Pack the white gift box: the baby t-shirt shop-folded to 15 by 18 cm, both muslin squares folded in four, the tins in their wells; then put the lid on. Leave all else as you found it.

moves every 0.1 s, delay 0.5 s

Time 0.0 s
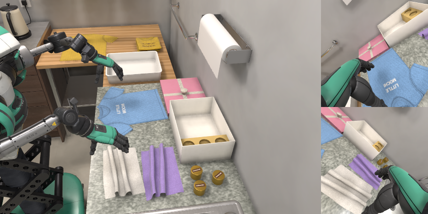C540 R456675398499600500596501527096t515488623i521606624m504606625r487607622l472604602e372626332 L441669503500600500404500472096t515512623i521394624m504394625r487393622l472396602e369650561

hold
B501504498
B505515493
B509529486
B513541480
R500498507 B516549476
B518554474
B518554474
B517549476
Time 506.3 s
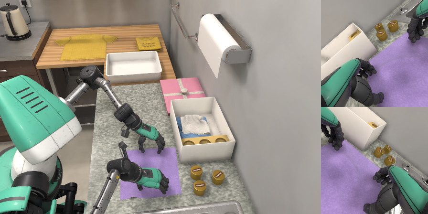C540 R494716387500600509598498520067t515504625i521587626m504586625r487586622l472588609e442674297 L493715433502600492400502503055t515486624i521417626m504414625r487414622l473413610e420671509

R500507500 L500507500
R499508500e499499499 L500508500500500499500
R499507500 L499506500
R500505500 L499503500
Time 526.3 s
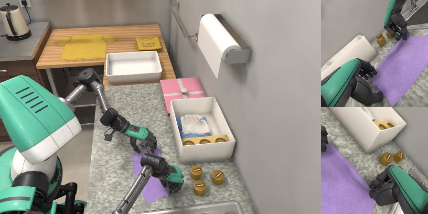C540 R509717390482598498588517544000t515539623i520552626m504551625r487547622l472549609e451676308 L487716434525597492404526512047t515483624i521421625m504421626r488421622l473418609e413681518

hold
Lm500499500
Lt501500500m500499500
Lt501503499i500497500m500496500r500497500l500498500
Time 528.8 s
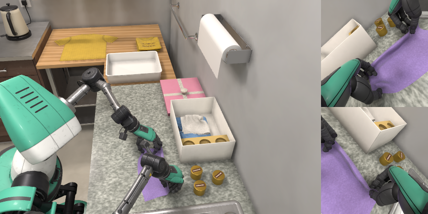C540 R509717390482598498588517544000t515539623i520552626m504551625r487547622l472549609e452677308 L490718435501600495400501501039t516476624i521426625m504416624r488423622l472421609e420676511

Lr500501500l500502500
Lm500502500r500501500
Rt501506498i500496498r500501500l500501500 L499502500t500501500m500501500
R501500500t500497500i500504500m500507501r499509501l498507501 L499500500t500506500i500496500m499498500r500495500l500495501
R503499500t500485501i501517501m500518501r498525502l498519502 L499496500t500512500i500490501m499494501r500488500l500487501
R504498501501500499500t500478502i500523501m500522501r499524500l500525500 L499492500t500515500i500487501m500492501r500486500l500485500
R504498501501500498500i500519500m500518500r501516499 L499488501i500490500r500488500l501492499
R505497501501500498500t500490500r502509498 L499487502500503500500l501496499
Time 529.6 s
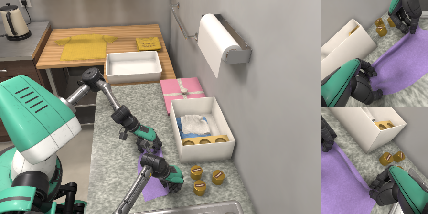C540 R509717390482598498588517544000t515539623i520552626m504551625r487547622l472549609e452677308 L490718435501600495400501501040t515478624i521426625m505420625r488428622l472427609e420676511

R506496501501500498500l501506499 L498487502500506500500l500497499
R507496501501500497500 L498488503499508500500
R507495500501500497500e500497501 L499489504500510500500
R506495500501500498500r500501500e500497501 L499490505500511500500
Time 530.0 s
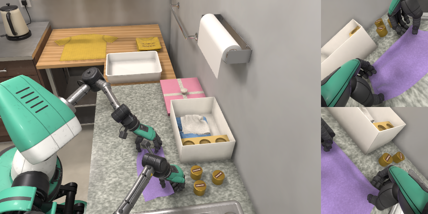C540 R510717390482598499588517544024t515528624i521566626m504567626r486567624l470566611e452677308 L489717435500600495400500501057t515488624i521417626m504415625r488418622l472414610e420675511

R505495500501500498500e500498501 L499491505500511500500
R505496500501499498500e501500500 L499493505500511500500
R504494500501499498500e500500499 L500493505500510500500
R503494499501499498500e500500498 L500494505500510500500
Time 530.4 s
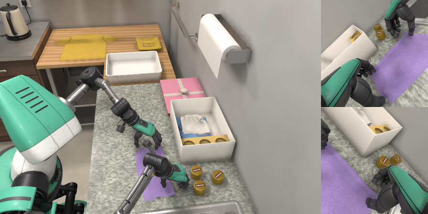C540 R514715390486599500589512545043t515518624i521576626m504576625r488576622l472578609e452677309 L489711436500600495401500510067t515494624i521412625m504412626r488411622l472410609e418675512

R502492499502499497500e497499498 L499493504500511500500
R501491499502499497500 L499494504500510500500
R501491498501499498500 L499495504500509500500
R501491497501498498500 L499496503500509500500
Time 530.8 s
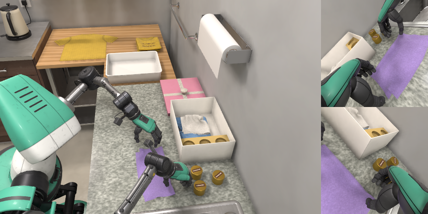C540 R516713390489599502589509546043t515518624i521576626m504576625r488577622l472579609e452676309 L488707438499600496404500527067t515494624i521412625m504412626r488411622l472410609e416676514

R501491497501498498500 L499497503500508500500
R500492498501499498500 L500498503501506500500
R500494499501499498500 L500498502501505500500
R500496499 L499498501500504500500
